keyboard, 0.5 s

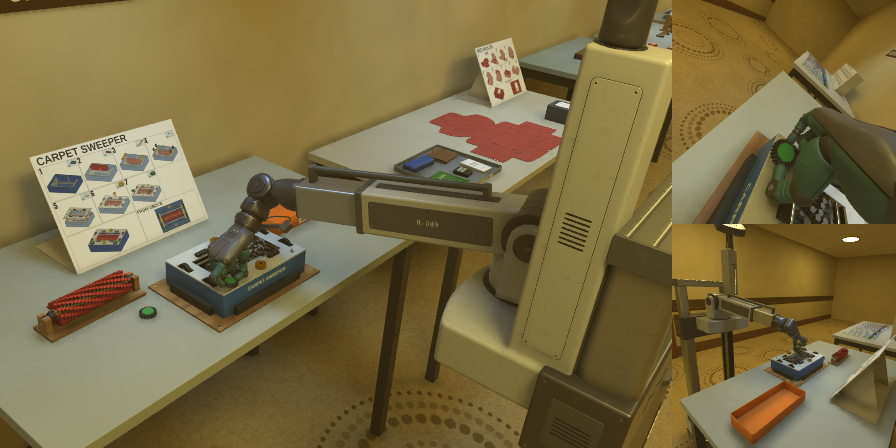R -179 845 1235, -5 100 -7, -62 -9 -78, 13, tips 17 24 105, 17 71 104, 7 33 70, -8 28 64, -17 31 56. Base. Camera 912, 4 48 88, 100 -8 0

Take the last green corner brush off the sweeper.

> a1 r23 i2 l2 x12 thumb -2 -15 7 index -3 15 9
